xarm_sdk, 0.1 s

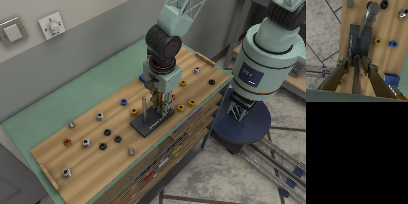R 719 -121 57, 0 0 -100, -1 -100 0, 42. Camera 1145 269 858, -42 -43 -80, -72 69 0
arm.set_servo_cartesian([719.4, -121.5, 57.5, -179.8, 0.2, -0.5])
arm.set_gripper_position(201)

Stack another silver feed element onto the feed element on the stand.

arm.set_servo_cartesian([691.6, -123.8, 75.2, -179.8, 0.1, -0.5])
